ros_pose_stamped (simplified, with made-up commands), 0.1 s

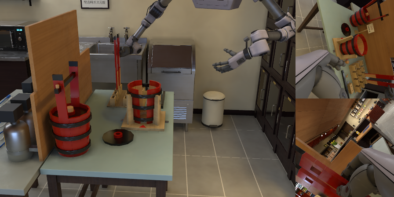R 254 -595 291, 87 49 0, 49 -87 0, 8, tips 15 31 125, 21 53 126, 5 54 126, -11 40 66, -27 38 59. L 278 163 362, -30 -95 -8, -72 17 67, 96, tips 15 12 123, 26 -105 124, 5 -106 125, -16 -106 122, -40 -102 103. Base. Camera 1931 800 795, -77 -52 -37, -56 83 0
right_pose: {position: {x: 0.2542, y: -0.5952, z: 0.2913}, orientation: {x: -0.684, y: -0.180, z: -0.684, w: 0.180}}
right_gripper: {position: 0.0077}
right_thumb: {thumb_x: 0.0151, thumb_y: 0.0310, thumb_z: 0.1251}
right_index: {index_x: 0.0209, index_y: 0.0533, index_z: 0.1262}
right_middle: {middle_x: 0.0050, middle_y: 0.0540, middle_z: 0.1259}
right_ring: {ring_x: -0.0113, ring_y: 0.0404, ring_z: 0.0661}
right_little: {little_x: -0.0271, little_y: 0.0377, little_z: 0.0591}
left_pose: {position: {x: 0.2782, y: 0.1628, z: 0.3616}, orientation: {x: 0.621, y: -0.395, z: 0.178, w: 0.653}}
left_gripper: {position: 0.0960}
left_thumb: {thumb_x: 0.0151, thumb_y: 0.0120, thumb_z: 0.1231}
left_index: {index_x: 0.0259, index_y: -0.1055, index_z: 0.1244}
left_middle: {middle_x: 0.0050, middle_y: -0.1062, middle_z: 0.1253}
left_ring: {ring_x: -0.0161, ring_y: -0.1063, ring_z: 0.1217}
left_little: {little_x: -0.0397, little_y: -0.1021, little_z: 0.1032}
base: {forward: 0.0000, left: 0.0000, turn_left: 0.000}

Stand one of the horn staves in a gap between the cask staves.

right_gripper: {position: 0.0000}
right_thumb: {thumb_x: 0.0191, thumb_y: 0.0659, thumb_z: 0.1084}
right_index: {index_x: 0.0194, index_y: 0.0367, index_z: 0.1176}
right_middle: {middle_x: 0.0050, middle_y: 0.0383, middle_z: 0.1162}
right_ring: {ring_x: -0.0113, ring_y: 0.0404, ring_z: 0.0631}
right_little: {little_x: -0.0271, little_y: 0.0377, little_z: 0.0561}
left_thumb: {thumb_x: 0.0150, thumb_y: 0.0120, thumb_z: 0.1231}
left_index: {index_x: 0.0259, index_y: -0.1054, index_z: 0.1244}
